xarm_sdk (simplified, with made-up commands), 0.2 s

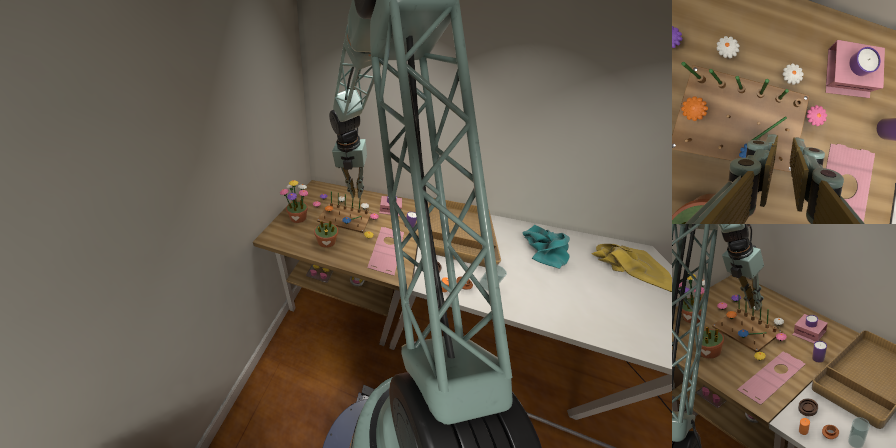R 794 -328 190, 5 -23 -97, -69 -71 14, 18. Base. Head -28 40. Camera 55 170 740, 68 -36 -64, -47 -88 0
arm.set_servo_cartesian([794.3, -328.1, 189.9, 171.8, -11.2, -42.4])
arm.set_gripper_position(87)
base.move(0.0, 0.0, 0.0)
head.move(-28.0, 39.9)

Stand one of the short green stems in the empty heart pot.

arm.set_servo_cartesian([796.0, -329.0, 181.9, 168.1, -10.8, -33.2])
base.move(0.1, -0.1, 0.0)
